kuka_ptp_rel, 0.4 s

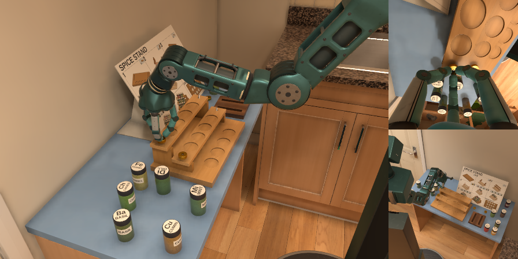R joints 13 26 79 -15 -68 -157, 570 -138 133, 0 0 -100, -82 57 0, 9, tips 0 -12 152, 12 7 152, -11 6 153. Torso joints 829. Base. Camera 446 626 680, 3 -82 -57, -100 -2 -3

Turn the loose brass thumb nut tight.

PTP_REL {A1 -0.08, A2 -0.03, A3 -1.57, A4 -0.69, A5 1.29, A6 1.28}
GRIP(8.3)
